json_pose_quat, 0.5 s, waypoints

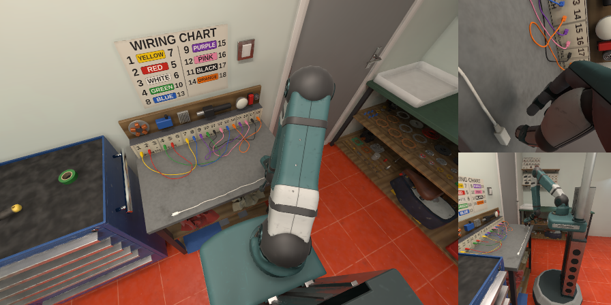R 405 -207 50, 7 -54 -84, 99 12 1, 9, tips 16 30 124, 15 63 125, 6 44 74. Base. Camera 10 149 828, 57 -19 -80, -32 -95 0
{"arm": {"position": [0.405, -0.207, 0.050], "rotation": [0.215, 0.638, 0.716, -0.186], "gripper": 0.009, "thumb": [0.016, 0.030, 0.124], "index": [0.015, 0.063, 0.125], "middle": [0.006, 0.044, 0.074]}, "base": [0.000, 0.000, 0.000]}

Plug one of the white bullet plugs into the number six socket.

{"arm": {"position": [0.395, -0.220, 0.042], "rotation": [0.215, 0.640, 0.713, -0.191], "thumb": [0.015, 0.030, 0.125], "index": [0.015, 0.064, 0.126]}}
